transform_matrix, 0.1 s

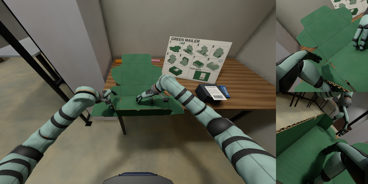R 553 -47 794, 1 2 -100, 9 100 2, 81, tips 13 -6 103, 18 88 105, 4 89 105. L 543 147 831, 5 -28 -96, -100 5 -7, 81, tips 12 11 103, 18 -89 104, 4 -89 105. Base. Head 0 34. Camera 199 1 1278, 68 0 -73, 0 -100 0
right matrix: -0.996 0.092 0.010 0.553 0.093 0.995 0.020 -0.047 -0.008 0.021 -1.000 0.794; gripper: 0.081; thumb: 0.013 -0.006 0.103; index: 0.018 0.088 0.105; middle: 0.004 0.089 0.105
left matrix: -0.072 -0.996 0.054 0.543 -0.958 0.054 -0.280 0.147 0.276 -0.072 -0.958 0.831; gripper: 0.081; thumb: 0.012 0.011 0.103; index: 0.018 -0.089 0.104; middle: 0.004 -0.089 0.105
base: 0.000 0.000 0.000
head: -0.002 0.595

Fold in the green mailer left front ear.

right matrix: -0.997 0.083 0.000 0.552 0.083 0.997 0.000 -0.048 0.000 0.000 -1.000 0.786; gripper: 0.067; thumb: 0.012 -0.005 0.103; index: 0.018 0.089 0.105; middle: 0.007 0.083 0.107
left matrix: -0.072 -0.996 0.056 0.549 -0.959 0.053 -0.279 0.126 0.275 -0.074 -0.959 0.837; thumb: 0.012 0.010 0.103; index: 0.018 -0.089 0.105; middle: 0.004 -0.090 0.105
